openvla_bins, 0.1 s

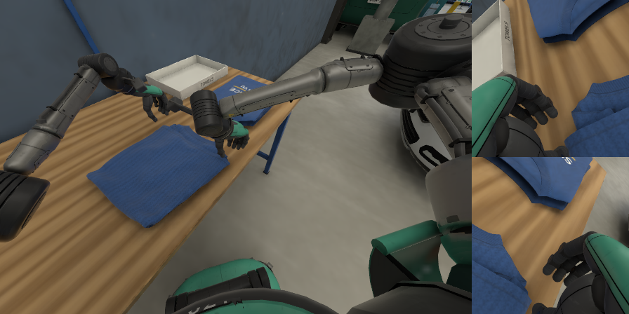R -29 -26 499, -7 65 76, 49 -65 59, 35, tips 15 22 124, 21 73 126, 4 72 125, -13 73 121, -28 75 109. L -284 -158 590, -6 65 76, -46 65 -60, 36, tips 15 -22 124, 21 -73 125, 4 -72 125, -13 -73 122, -28 -75 109. Base. Head -15 42. Camera 448, 4 -62 -78

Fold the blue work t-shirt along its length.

128 128 128 128 128 128 93 128 128 128 128 128 128 128 128 128 128 128 128 128 128 128 128 128 128 128 129 129 94 128 128 128 128 128 128 128 128 128 128 128 128 128 128 128 128 128 128 128 128
